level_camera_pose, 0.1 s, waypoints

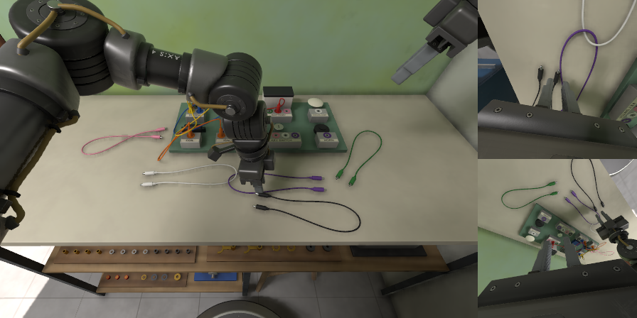R 304 215 388, -26 94 22, -65 0 -76, 25. L 54 481 318, 19 98 -4, 22 0 98, 18. Base. Camera 535, 0 77 64, 100 0 0
R576554347474594522435500424025 L513620330519598496522500598018 B500500500

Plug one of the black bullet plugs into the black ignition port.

L512625329525597494522500598018
